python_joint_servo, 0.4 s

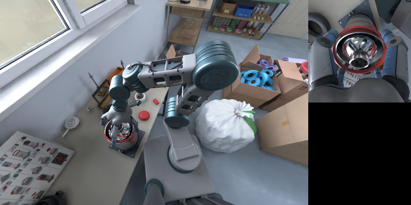R joints -5 -68 -17 136 -19 48 -77, 231 299 244, -14 25 -96, -95 23 21, 154, tips 0 -86 158, 87 0 158, 0 87 159, -87 0 158. Torso joints 586. Base. Camera 9 153 784, 53 -8 -84, -14 -99 0
arm.servo_j([-0.084, -1.184, -0.297, 2.371, -0.325, 0.837, -1.345])
arm.gripper.move(0.154)
arm.move_thumb(0.000, -0.086, 0.158)
arm.move_index(0.087, 0.000, 0.158)
arm.move_middle(0.000, 0.087, 0.159)
arm.move_ring(-0.087, 0.000, 0.158)
torso.move(0.586)
base.move(0.000, 0.000, 0.000)

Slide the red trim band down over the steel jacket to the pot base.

arm.servo_j([-0.085, -1.186, -0.287, 2.397, -0.310, 0.801, -1.360])
arm.gripper.move(0.139)
arm.move_thumb(0.000, -0.077, 0.161)
arm.move_index(0.071, 0.000, 0.163)
arm.move_middle(0.000, 0.072, 0.162)
arm.move_ring(-0.070, 0.000, 0.163)
